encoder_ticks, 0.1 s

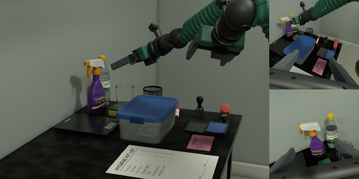R joints 7 28 -44 106 164 10 36, 512 -660 220, 54 -72 -45, -81 -59 -2, 110. L joints 6 22 37 86 47 66 76, 428 -183 326, -17 -83 -53, -93 31 -19, 87. Torso joints 474. Base. Camera 998 797 545, -33 -90 -27, -94 34 0
2125,2362,1552,3255,3914,2165,2460,110,2116,2295,2466,3022,2585,2801,2915,87,474,0,0,2048

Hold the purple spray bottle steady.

2066,2471,1478,3153,3931,2095,2560,110,2075,2294,2473,3001,2564,2776,2933,87,474,0,0,2048
